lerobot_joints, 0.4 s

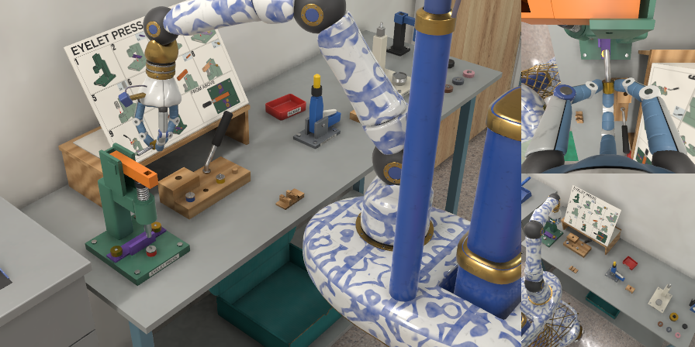R joints -22 25 2 85 9 67 50, 511 237 234, 0 18 -98, 87 -49 -9, 11, tips 0 -16 146, 14 9 146, -7 4 144. Torso joints 504. Base. Camera -543 1037 1033, 57 -60 -56, -74 -68 -2
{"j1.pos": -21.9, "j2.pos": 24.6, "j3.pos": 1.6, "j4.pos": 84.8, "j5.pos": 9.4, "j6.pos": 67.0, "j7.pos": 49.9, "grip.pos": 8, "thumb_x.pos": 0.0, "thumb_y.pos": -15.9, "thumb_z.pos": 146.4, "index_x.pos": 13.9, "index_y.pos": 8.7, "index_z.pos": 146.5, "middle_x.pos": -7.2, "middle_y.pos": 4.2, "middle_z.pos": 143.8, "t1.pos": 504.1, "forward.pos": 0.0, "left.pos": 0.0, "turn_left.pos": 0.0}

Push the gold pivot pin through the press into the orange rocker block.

{"j1.pos": -22.6, "j2.pos": 25.4, "j3.pos": 1.8, "j4.pos": 83.9, "j5.pos": 9.5, "j6.pos": 66.5, "j7.pos": 50.7, "grip.pos": 0, "thumb_x.pos": 0.0, "thumb_y.pos": -4.9, "thumb_z.pos": 141.4, "index_x.pos": 4.9, "index_y.pos": -2.3, "index_z.pos": 140.5, "middle_x.pos": -2.2, "middle_y.pos": 0.2, "middle_z.pos": 140.8, "t1.pos": 504.1, "forward.pos": 0.0, "left.pos": 0.0, "turn_left.pos": 0.0}
